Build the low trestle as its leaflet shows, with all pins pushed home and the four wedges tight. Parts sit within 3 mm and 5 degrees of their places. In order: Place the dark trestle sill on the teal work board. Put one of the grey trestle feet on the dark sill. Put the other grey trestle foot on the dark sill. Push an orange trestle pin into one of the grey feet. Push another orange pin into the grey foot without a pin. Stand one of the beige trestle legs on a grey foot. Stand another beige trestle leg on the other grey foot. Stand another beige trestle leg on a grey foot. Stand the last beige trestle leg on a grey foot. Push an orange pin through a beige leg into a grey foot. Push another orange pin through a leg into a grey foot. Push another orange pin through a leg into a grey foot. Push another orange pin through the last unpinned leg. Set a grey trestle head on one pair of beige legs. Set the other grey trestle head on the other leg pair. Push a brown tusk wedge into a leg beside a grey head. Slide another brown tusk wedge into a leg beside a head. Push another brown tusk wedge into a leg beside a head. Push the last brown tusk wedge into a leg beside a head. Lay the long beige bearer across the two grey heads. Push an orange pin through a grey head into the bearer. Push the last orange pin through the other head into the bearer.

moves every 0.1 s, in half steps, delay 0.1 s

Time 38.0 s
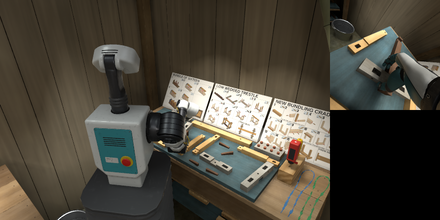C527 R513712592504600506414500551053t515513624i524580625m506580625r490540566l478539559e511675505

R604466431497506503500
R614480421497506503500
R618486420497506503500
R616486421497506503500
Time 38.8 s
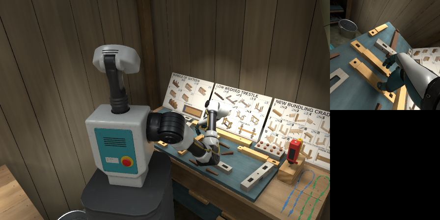C527 R557705563502600503419500558053t515513624i524580625m506580625r490540566l478539559e552676478

R607492427497504503500
R591500437496504501500
R559520459
R529532479
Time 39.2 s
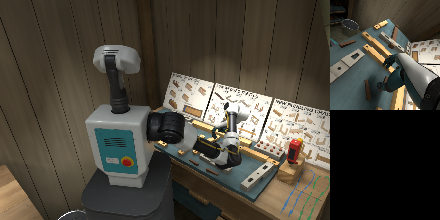C527 R577704550500600500420500561053t515513624i524580625m506580625r490540566l478539559e565668466

R506526494
hold
hold
hold
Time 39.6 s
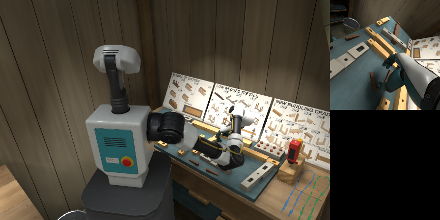C527 R579709549500600500421500561053t515513624i524580625m506580625r490540566l478539559e564668466

B500499499
B497495494
B493488486
B489481476
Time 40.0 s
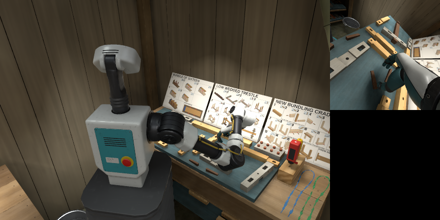C527 R583709545501600500422501562053t515513624i524580625m506580625r490540566l478539559e567668462

B486475468
B484470464
B482468461
B482469462
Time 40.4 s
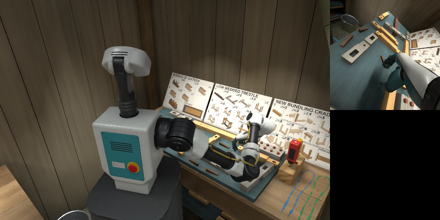C527 R603709521500600500429500570053t515513624i524580625m506580625r490540566l478539559e578668441

B484472465
B487477472
B491484480
B496492489
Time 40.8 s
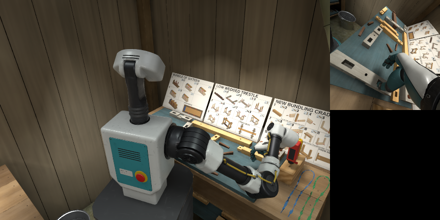C527 R617709501500600500435500576053t515513624i524580625m506580625r490540566l478539559e585668424

hold
hold
hold
hold
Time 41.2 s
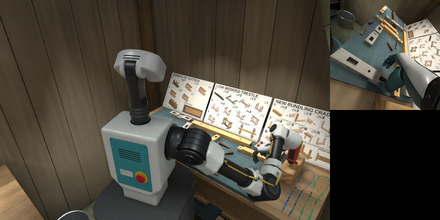C527 R617709500501600500436500576053t515513624i524580625m506580625r490540566l478539559e585668423

hold
hold
hold
hold
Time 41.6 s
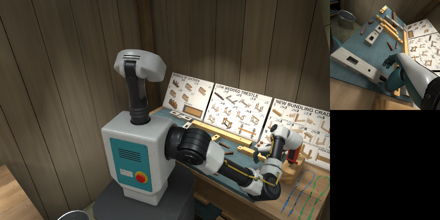C527 R618709500500600500436500576053t515513624i524580625m506580625r490540566l478539559e585668423

R498522499
R501546496
R501556496
R501544498500502500500
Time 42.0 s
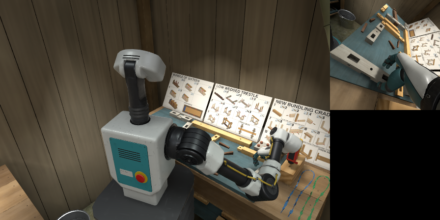C527 R618716499500600500436500576053t515513624i524580625m506580625r490540566l478539559e583670424

R498530501
R498518499
hold
R496500499
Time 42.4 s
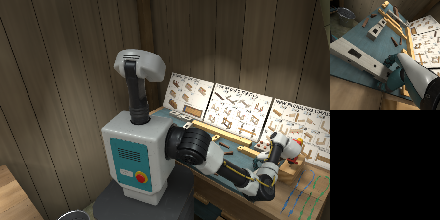C527 R618721499500600500436500577053t515513624i524580625m506580625r490540566l478539559e582672425

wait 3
Rt500505500i500495500m500495500
hold
Rt500505500i500495500m500495500
Rt500504500i500495500m500495500
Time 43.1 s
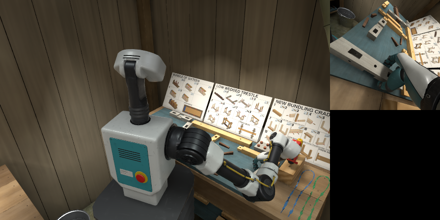C527 R618721500500600500436500577044t515517624i524576625m506576625r490540566l478539559e582672425

Rt500504500i500495500m500495500
Rt500504500i500494500m500495500
Rt500501500i500499500m500499500
Rt501515497i499493499m500494498r500500499l501500499
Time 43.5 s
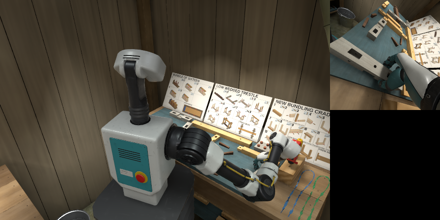C527 R618721500500600500436500577037t515519625i524572626m506572626r490540566l478539559e582672425

Rt502529491i498487496m499487495r500500497l501500497
Rt504538486i498481494m499482493
Rr500500497l501500497
Rt504537486i497480494m499480492r500500497
Rl500501498
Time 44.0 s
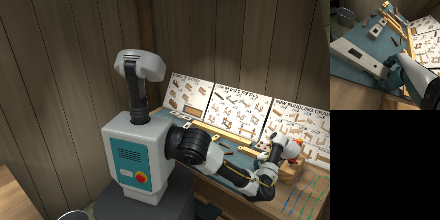C527 R618721499500600500436500577034t515522624i524571625m506571625r490540562l479539555e582672425

Rr500500497l500500498
hold
R498494499m500481493r500501497l500501498
R498488499
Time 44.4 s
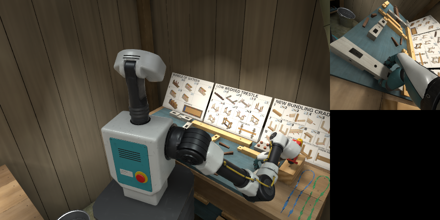C527 R618721499500600500436500577034t515522624i523571625m505571625r490540559l479539553e582672425

R498478499
R498458501t503537486r500501498l500501499
R499438502500502500500
R506420513498510501500
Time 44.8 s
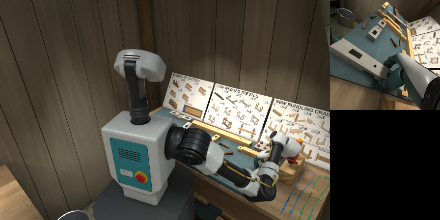C527 R618716500500600500436500577034t515522624i523571625m505571625r490542557l478541551e584670423

R511416524499520502500r499502499
R515436529499524504500
R513464528499524504500
R507486517
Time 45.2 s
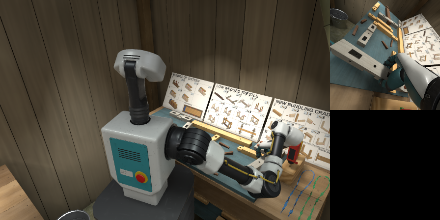C527 R621703504498600499446500584034t515522624i523571625m505571625r490543556l478541551e586667426

R502492506500506500500
hold
hold
hold
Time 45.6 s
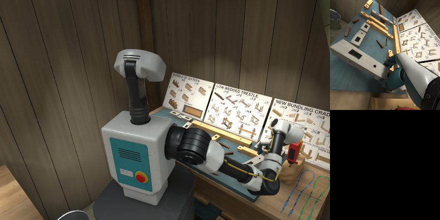C527 R622703506498600499450499587034t515522624i523571625m505571625r490543556l478541551e586667427

B501502504
B504507515
Rt502537486i499480494 B509515530
B513522545
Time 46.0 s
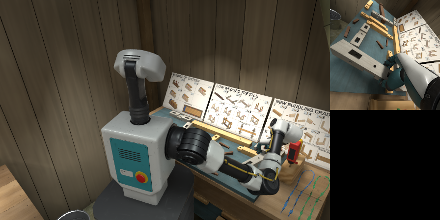C527 R618702511498600500448499585034t515522624i523571625m505571625r490543556l478541551e584667434

B516528558
B518533566
B519535570
B519535570
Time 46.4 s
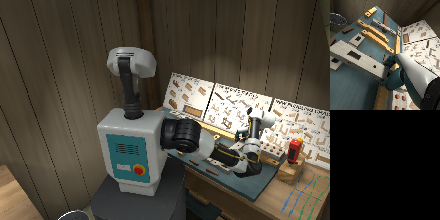C527 R593703546498600499433499575034t514522624i524571625m506571625r490543556l478541551e572667466

B518532566
B515527557
B512522545
R502496493 B509515531
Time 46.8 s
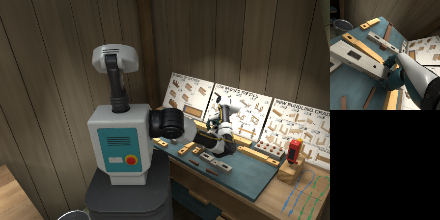C527 R560703577498600498421500561034t514522624i524571625m506571625r490543556l478541551e557666492

B504507515
B504503510
B509506518
B516511534
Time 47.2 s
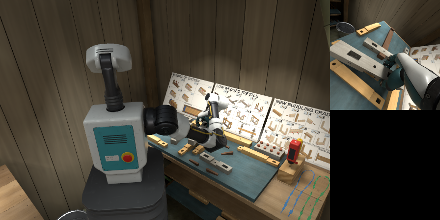C527 R551702584498600499417499556034t514522624i524571625m506571625r490543556l478541551e552666500

B522515549
B528519560
B531522567
B532524570
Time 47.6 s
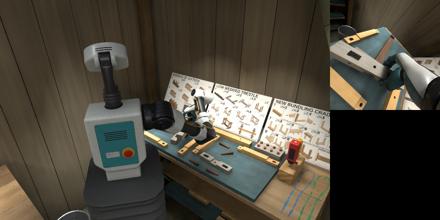C527 R521703608498600498410499543034t514522624i524571625m506571625r490543556l478541551e533667527

B531523568
B529521563
B524517554
Rt505537486 B518513541
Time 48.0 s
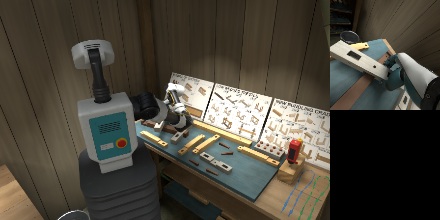C527 R479703631499600498403500524034t514522624i524571625m506571625r490543556l478541551e510667553

B511508526
B505503511
hold
hold
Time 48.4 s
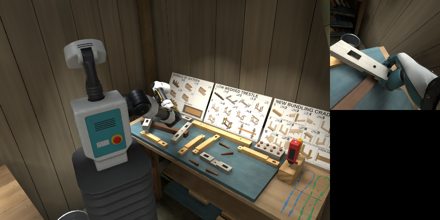C527 R465702636499600498402500518034t514522624i524571625m506571625r490543556l478541551e503666558

hold
hold
hold
hold
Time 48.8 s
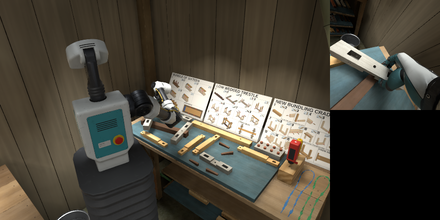C527 R465703636499600498402499518034t514522624i524571625m506571625r490543556l478541551e502667558

hold
hold
R494494514498514501500
R486494538496530501500
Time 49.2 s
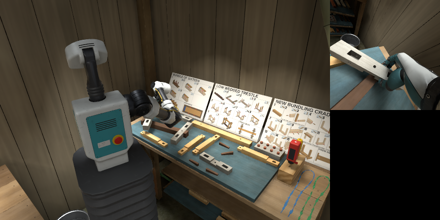C527 R465703636499600498402499519034t514522624i524571625m506571625r490543556l478541551e502667559

R477496561494550502500
R474506571494558502500
R478522551496542501500
R488536522498520501500
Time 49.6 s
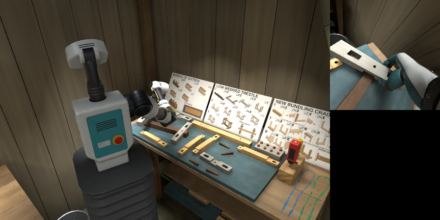C527 R461704648496600494413499549034t514522624i524571625m506571625r490543556l478541551e491668563

R499534502
R501520498
R501506496
hold
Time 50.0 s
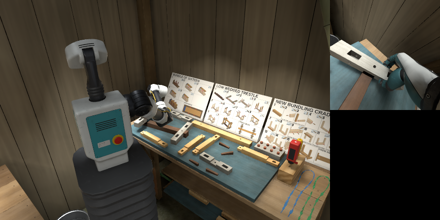C527 R461710650496600494415500553034t514522624i524571625m506571625r490543556l478541551e490669563

hold
hold
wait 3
R499498498
R499502498500502500500
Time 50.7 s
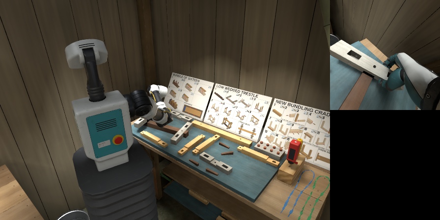C527 R461710650496600494415500553034t514522624i524571625m506571625r490543556l478541551e490669563

R498506499
R497508497
R497508497
R499508496
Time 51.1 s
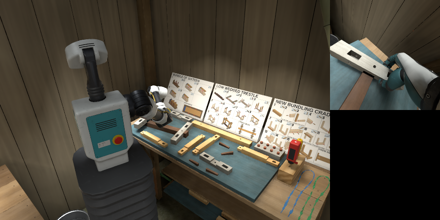C527 R460713650496600494415500553034t514522624i524571625m506571625r490543556l478541551e489669563

R499508496
R499508496
R498508499500502500500
R499508498
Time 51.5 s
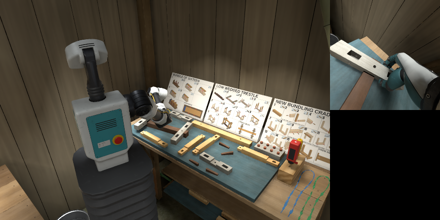C527 R460715650496600494416500554034t514522624i524571625m506571625r490543556l478541551e488670562

R499506498
R499508496
R499508496
R499508496
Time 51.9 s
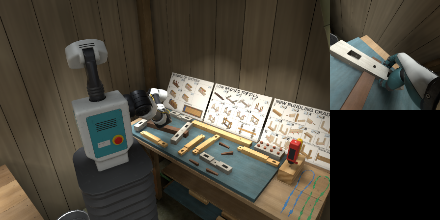C527 R460718650496600494416500554034t514522624i524571625m506571625r490543556l478541551e488670562

R499508496
R499508496
R499508496
R499506496
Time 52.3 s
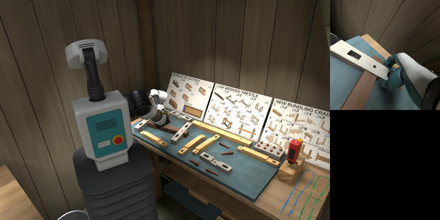C527 R460720650496600494416500554034t514522624i524571625m506571625r490543556l478541551e487670562

R499504496
hold
hold
hold
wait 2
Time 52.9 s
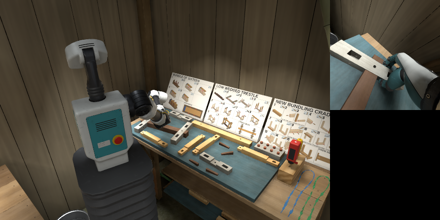C527 R460721650496600494416500554034t515522624i523571625m506571625r490543556l478541551e486671562

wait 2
R499498496t503522494i498488497m500489496
Rt500502500i500499500m500499500
Rt500498500i500502500m500502500
Rt500497500i500504500m500504500
Rt500491500i500509500m500509500r500499502l500499502
Rt501491500i500509500m500509500r500498504l500499503
R499496498t501495500i500504500m500504500r501497505
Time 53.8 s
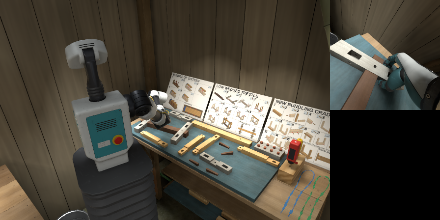C527 R460722650496600494416500554049t514515625i524578626m506579625r490543557l478541552e486671562

Rr500499505l501499506
Rt500501500r500500504
Rr500501503
Rt500501500r500500502
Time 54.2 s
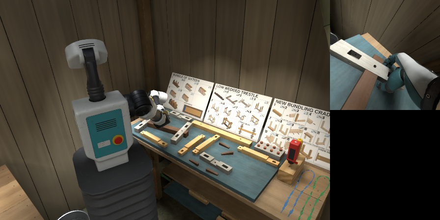C527 R460722650496600494416500554053t515512624i524580626m506581625r490541563l479540558e486671562

Rr500500502l500500501
hold
R499494496r500499501
R499482498
R499468498
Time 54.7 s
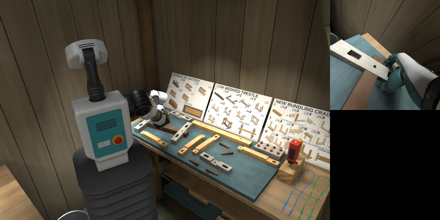C527 R460721650496600494416500554053t515513624i524580626m506581625r490540566l478540559e487671562

R499442498
R499426496
R499438496
hold
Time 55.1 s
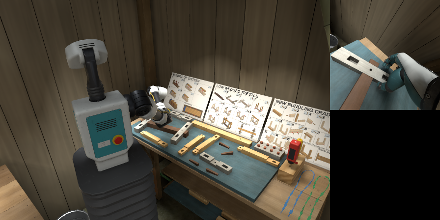C527 R460710650496600495416500554053t515513624i524580626m506581625r490540566l478540559e490669563

hold
hold
hold
R499496496
hold
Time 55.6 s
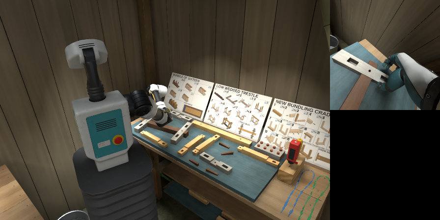C527 R460709650496600494416500554053t515513624i524580626m506581625r490540566l478540559e489669563

Rt500498500i499503500m500496499
Rt500491501i497511501m499480489
Rt500482500i495517500m499467470
Rt500479499i494520498m500471461
Rt500485498i495514498m501486465
